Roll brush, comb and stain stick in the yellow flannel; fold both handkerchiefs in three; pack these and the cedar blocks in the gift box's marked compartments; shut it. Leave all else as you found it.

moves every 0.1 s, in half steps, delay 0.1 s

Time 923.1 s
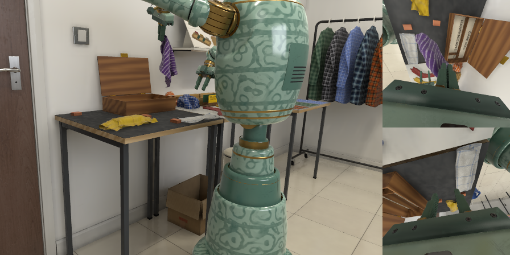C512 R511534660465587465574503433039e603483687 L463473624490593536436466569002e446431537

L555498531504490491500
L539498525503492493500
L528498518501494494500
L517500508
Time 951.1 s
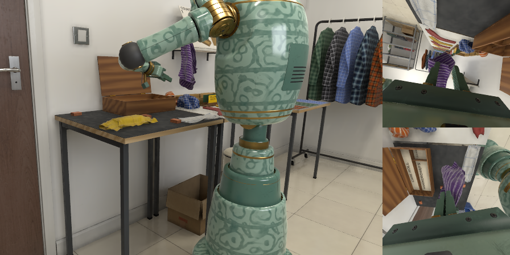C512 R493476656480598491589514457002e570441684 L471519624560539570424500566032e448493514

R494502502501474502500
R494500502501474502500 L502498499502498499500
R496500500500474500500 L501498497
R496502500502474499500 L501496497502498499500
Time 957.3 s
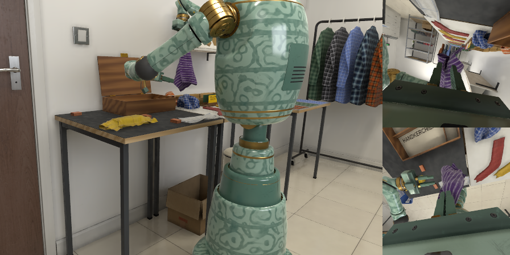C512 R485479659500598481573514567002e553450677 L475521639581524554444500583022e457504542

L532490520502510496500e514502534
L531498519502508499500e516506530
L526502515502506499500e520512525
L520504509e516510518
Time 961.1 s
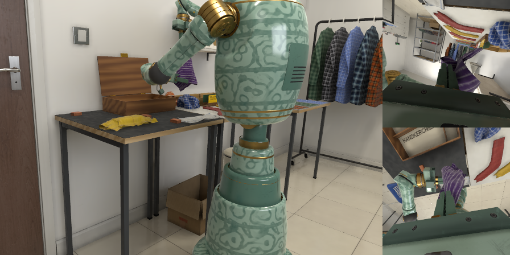C512 R485479659500598481573514567002e553450677 L494522651586521546453501588002e467509556

hold
hold
hold
hold
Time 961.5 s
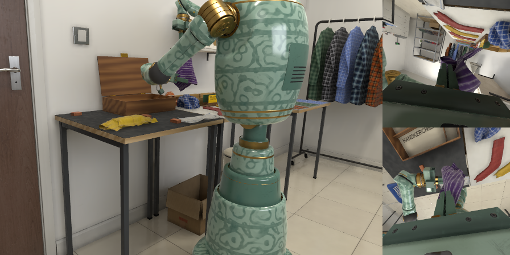C512 R485479659500598481573514567002e553450677 L494522651586521546453501588002e467509556

hold
hold
hold
L502500499500500500504
hold
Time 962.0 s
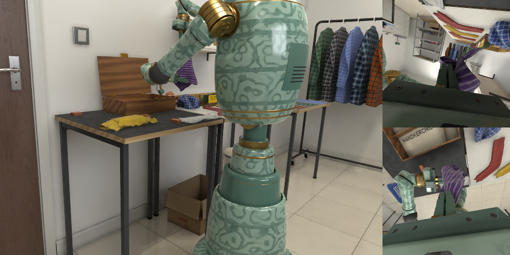C512 R485479659500598481573514567002e553450677 L494522651586521546453501588002e467509556

hold
hold
hold
hold
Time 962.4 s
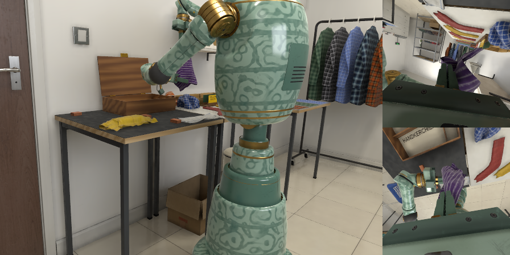C512 R485479659500598481573514567002e553450677 L494522651586521546453501588002e467509556

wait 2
R501500502502506499500 L495496496498498504500
R500502504503514501500 L489494493495494510500
R502506506506522501500 L480492491489492516500
R503508508506528501500 L475492490487490520500
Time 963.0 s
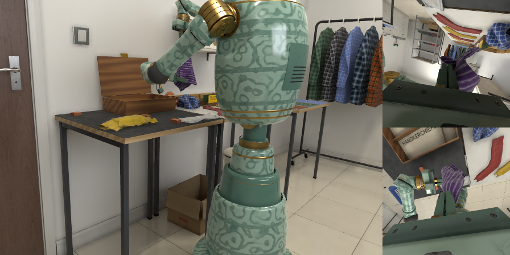C512 R485479660499598482576513563002e554450677 L493522650585525547451501587002e466508554

R504508510506530501500 L475490490486490523500
R504508510506530501500 L475490490485490521500
R502508511507530500500 L472488489485490521500
R502508511507532500500 L471488488486488523500
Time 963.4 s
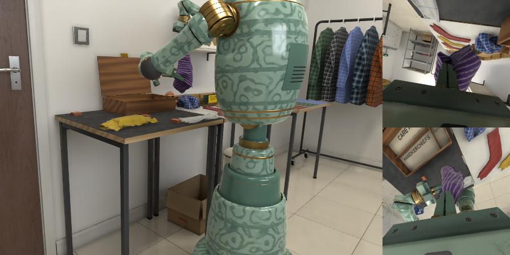C512 R486481662494599487588511545002e557450679 L488520648575543550444502583002e459503550

R502508511507532500500 L472488489486488523500
R502510511506530501500 L473486491485490521500
R502512511506530501500 L471486492485490521500
R501512513507530500500 L471486492486490523500
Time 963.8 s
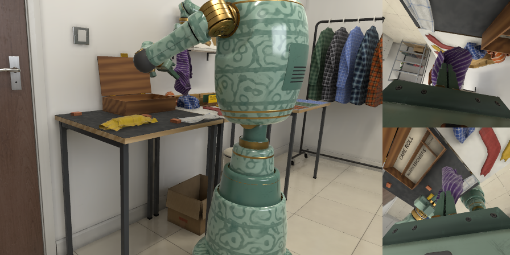C512 R486483665491599494597510524002e559450680 L481517646562560550437501578002e453496547

R501512513507530500500 L472484494486492523500
R501514513506530501500 L472484494486492523500
R500514514505532504500 L471484495484490524500
R500514514507530503500 L472482496486490523500
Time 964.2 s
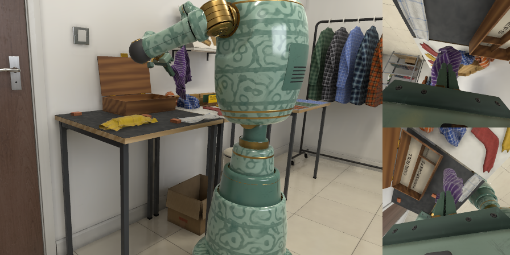C512 R486487668490600501600510501002e561449681 L475514644547575546432497573002e449488548

R499516513506530501500 L472482496487492525500
R499518513504530502500 L472482496487492525500
R498518515505530504500 L473482498486490523500
R499518517507530503500 L474484500484490524500
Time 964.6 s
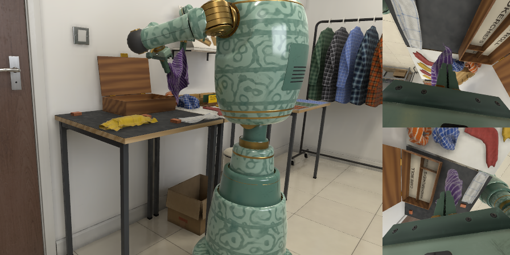C512 R485490671489599507597512478002e561449681 L468511644529587541427492568002e447478551

R501518516507532503500 L474484500484492524500
R500518514507532503500 L471482499486494523500
R498518515507530503500 L469480503486494523500
R498518515504530502500 L469478508484496524500
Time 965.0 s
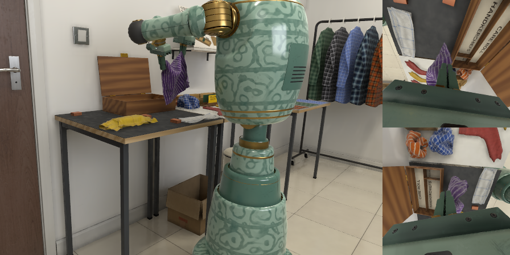C512 R485495675489598514588516456002e561450682 L462507644510594532425487565002e447469556

R500516514504526502500 L473480510488498522500
R500514512504522502500 L479484508490498518500
R500510507504516502500 L484488505492498514500
R499506506503512501500 L490492504495498510500
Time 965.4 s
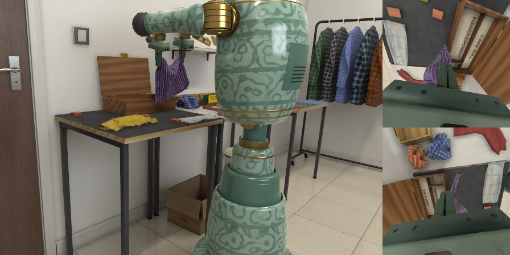C512 R485499678491598520577519440002e561450681 L456503645495597522426481565002e450462562

L494494502497498507500
L500498500
hold
hold
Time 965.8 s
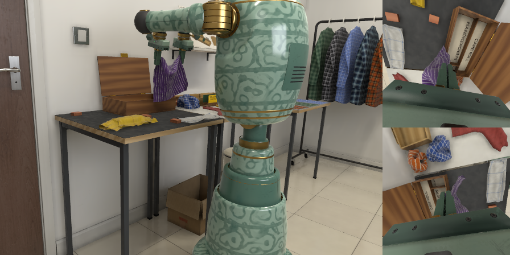C512 R484500679492597521574520436002e560450681 L454502646489598519426479564002e452460565

R502500499
hold
hold
R503498501 L498500497
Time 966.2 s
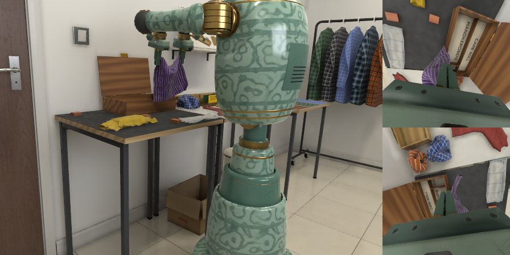C512 R484500679492597521574520436002e560450681 L454502646489598519426479564002e452460565

R505498504 L497500495
R505498504 L497498495
R505500504 L497498495
R505500504 L496498493
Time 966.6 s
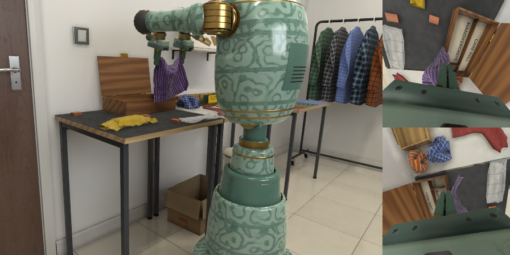C512 R485500680492597521574520436002e561450681 L453502645489598519426479564002e451460564

R505498504 L496500493
R507498503 L496500493
R507498503 L497498495
R506498506500502500500 L497498495
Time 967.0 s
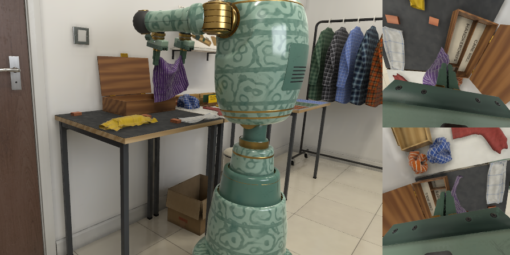C512 R486500681492597521574520436002e562450682 L452502644489598519426479564002e450460563

R506498506 L497498495
R505500504 L496500493
R505500504 L496500493
R505498504 L497498495
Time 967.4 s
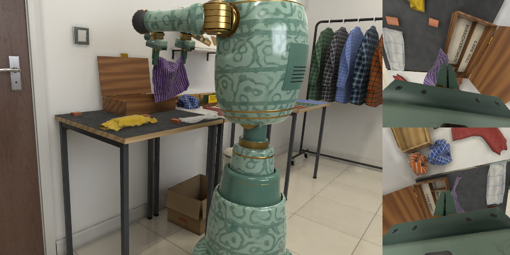C512 R487500682492597521574520435002e563450682 L451502643489598519426479564002e450460562

R505498504 L497498495
R505498504 L496498493
R507500503 L496500493
R507500503 L497500495
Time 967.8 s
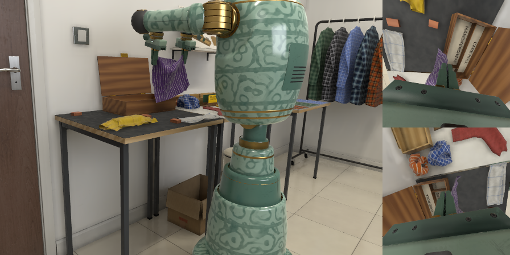C512 R488500683492597521574520435002e564451683 L450502642489598519426479564002e449460560

R506500506 L497498495
R502498499 L502498499
R498498497
hold
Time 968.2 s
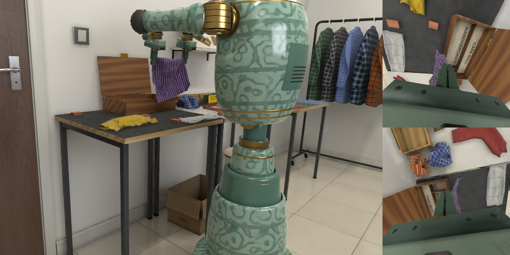C512 R489500684492597521574520435002e565451683 L450502641489598519426479564002e449460560

hold
hold
hold
hold
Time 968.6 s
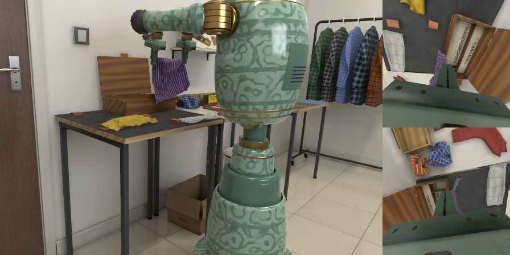C512 R488500684492597521574520435002e564451683 L450502641489598519426479564002e449460560

hold
hold
hold
hold
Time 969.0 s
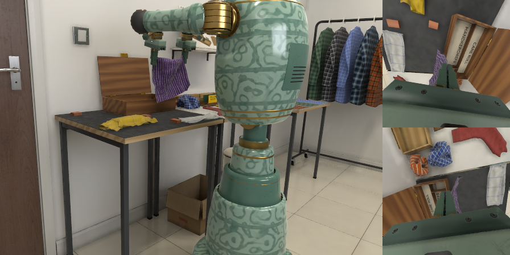C512 R488500684492597521574520435002e564451683 L450502641489598519426479564002e449460560

hold
hold
R509500492500504500500 L500500500500506500500
R517500482500512500500 L502498499500512500500
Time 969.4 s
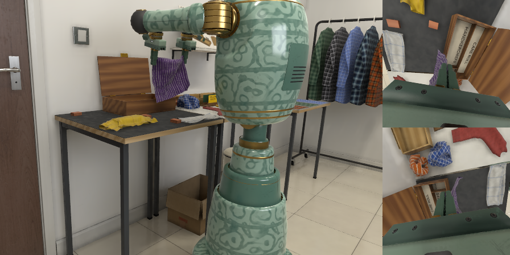C512 R489500683492597521573520435002e564451683 L450502642489598519427479565002e449460560

R523498473500518500500 L502498499500516500500
R531498466500522500500 L502498499500522500500
R533498463500524500500 L503498501500524500500
R530500462499524498500 L503498501500524500500
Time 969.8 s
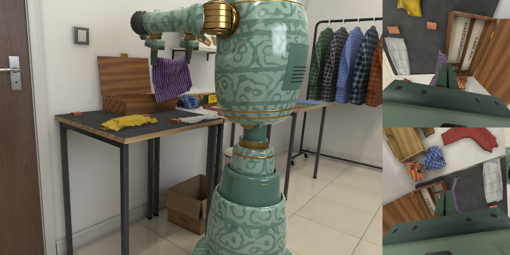C512 R494500677494597523563521425002e567448684 L450502642493598520437480575002e449461560

R529500460499524498500 L503500501502524499500
R527498460500524500500 L502500499503524501500
R526498458499524498500 L502498499501524502500
R524498456499524498500 L502498499500524500500
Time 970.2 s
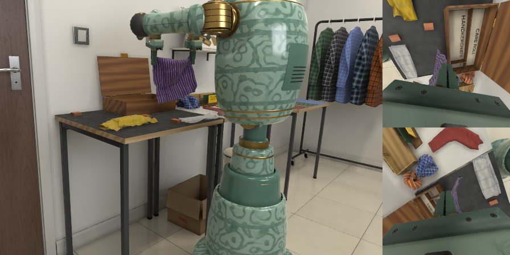C512 R500500669499597523548521415002e568443684 L451502642496598522452479585002e449463559

R523500457500524500500 L502500499500524500500
R520500457500524500500 L502500499500524500500
R515498460499522498500 L502498499500520500500
R512498466499518498500 L502498499500516500500
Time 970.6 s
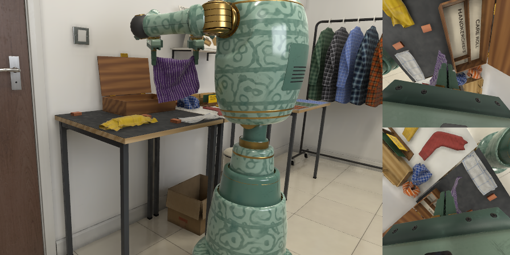C512 R505500659503597523532521408002e567438682 L451502642500598522468479593002e449465559

R510498475500514500500 L502500499500514500500
R508500483500510500500 L502500499500510500500
R504500491 L502498499
hold
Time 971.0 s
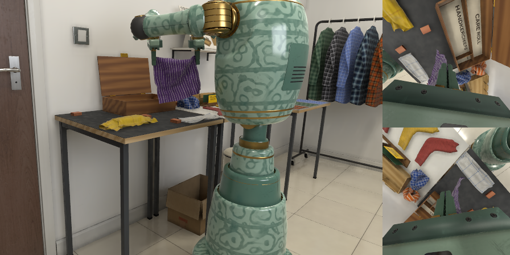C512 R506500654505597522523521405002e565434679 L451502642502598522476480595002e449465559

hold
hold
hold
hold
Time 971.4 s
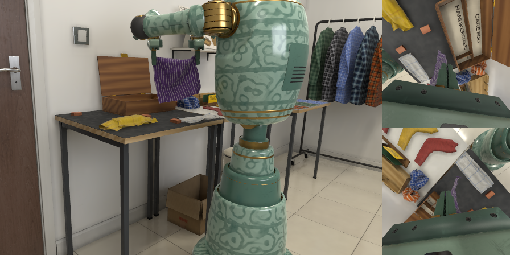C512 R506500654505597522523520405002e565434679 L451502642502598522476479595002e449465559

hold
L500498500500502500500
hold
hold
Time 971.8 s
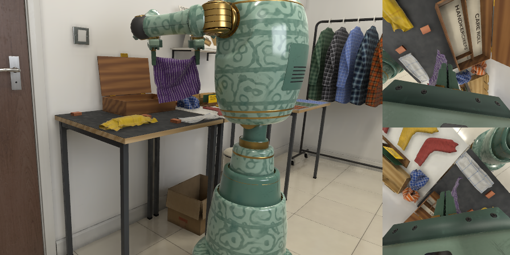C512 R506500654505597522523520405002e565434679 L451502642503598522477480595002e449465559

hold
hold
hold
hold
hold
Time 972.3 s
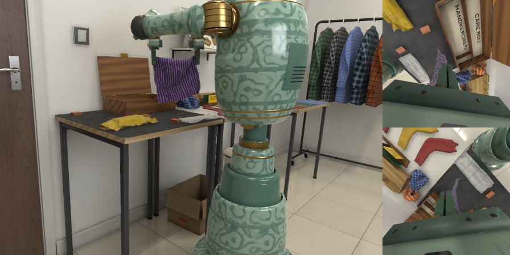C512 R506500654505597522523520405002e565434679 L451502642503598522477480595002e449465559

hold
hold
R500502500496496505500 L506494498500496500500
R496506500492490510500 L511490498500492500500
R492512503487486517500 L515484498499488498500
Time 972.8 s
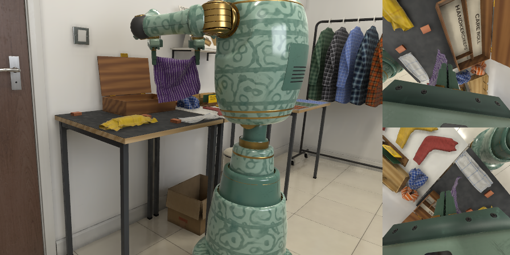C512 R506500654502598520525519405002e565435680 L452501642502598522475479595002e449465559

R489514505484482524500 L519480497499486498500
R487514506483478525500 L521480496499484498500
R488514503483478525500 L519478497498484497500
R488514503483480525500 L519478497498484497500
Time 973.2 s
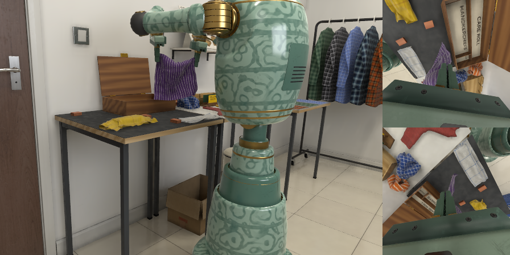C512 R503503655484598507536513408002e574445686 L456497641501598521464480591002e449462559

R488514503483480525500 L521478499499484498500
R487512501484478524500 L522480498499484498500
R486512500483478525500 L521480496498484497500
R487514499483480525500 L519480497498484497500
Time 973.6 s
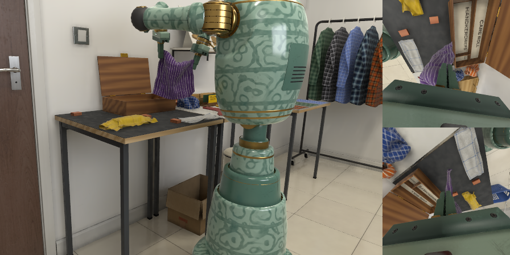C512 R500507656467594491549509413002e584457690 L460493641500598520453482586002e449457560

R487514499482480523500 L521478499498484497500
R485514495480482524500 L522478498498486497500
R484516493479484523500 L523480495497488495500
R481518493477486524500 L523480495497488492500
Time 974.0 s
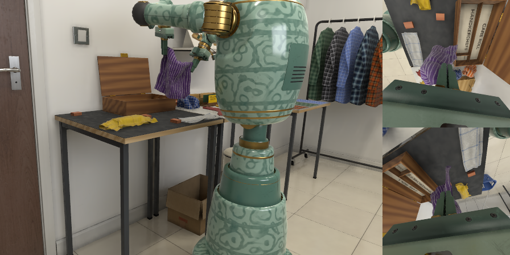C512 R497510656453584472560507420002e592467691 L465489641500598519443485581002e450452561

R480520494474488523500 L521478496497488492500
R479522489474488523500 L522480498497488492500
R478522488474488523500 L524480497497488492500
R478520488474488523500 L524480497497488492500
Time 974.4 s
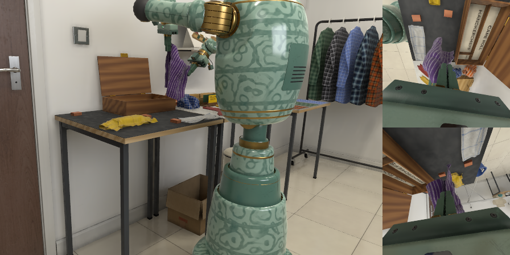C512 R492515654444567452567502426002e595478689 L469484640504598517435490575002e451448562

R478520488474490523500 L522480498497488492500
R481518488478490521500 L519482497497488492500
R485514491483492518500 L517484497497490495500
R489512493487494513500 L514488496498494497500
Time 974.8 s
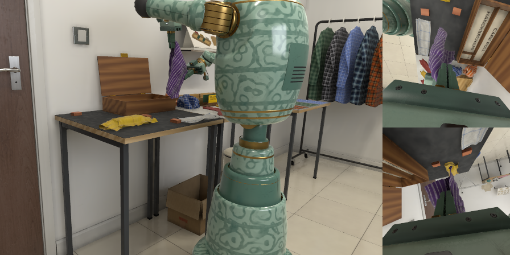C512 R488520652439548437572500431002e594490685 L474480640508598516428495569002e452444563

R494508494489496509500 L511492498498496497500
hold
R499500498 L502498499
hold
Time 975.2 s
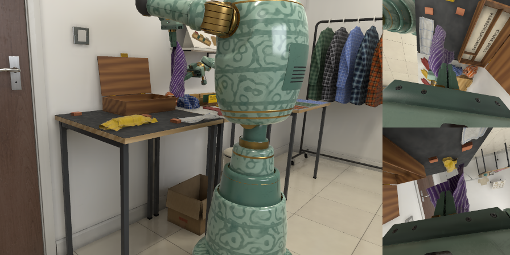C512 R487521651438540433574500432002e593495682 L476479639509598515426497567002e453443563

hold
hold
L502498499
R502500499500498500532
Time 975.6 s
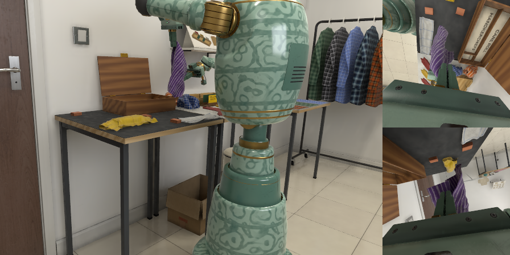C512 R486521651438540433574500432002e593495682 L476479639509598515426497567002e453443563

hold
hold
hold
R501498502
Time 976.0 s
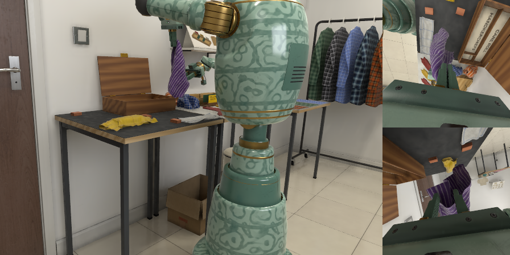C512 R487521651439540432574500433034e593495682 L476479639509598515426497567002e453442563

R507500507
R517502515
R528512530494500506500
R537520540489500509500
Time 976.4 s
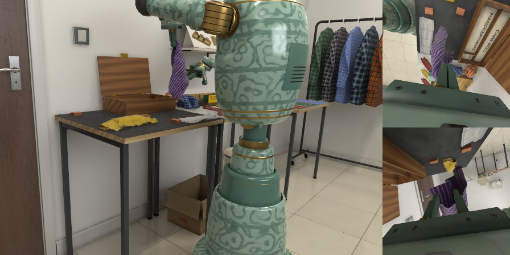C512 R489522653439540432574500433034e594495682 L476479639509598515426497567002e453442563

R537520540489500509500
R530514533493500507500
R518508517496500505500
R505502504
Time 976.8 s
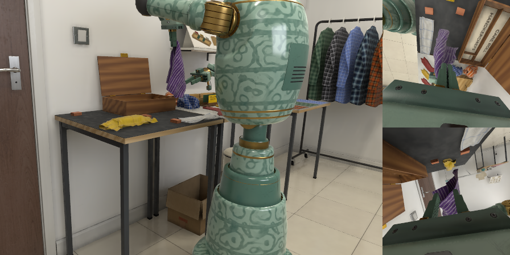C512 R496526661436531429574500433034e600499680 L476479639509598515426497567002e453442563

hold
hold
hold
hold
